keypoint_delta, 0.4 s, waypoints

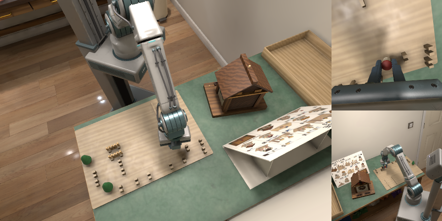R -9 772 277, 0 100 0, 99 0 15, 22. Base. Camera 841, -5 87 49, 100 6 0

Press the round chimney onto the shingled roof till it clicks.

R587407573521500503479501496 B500500500
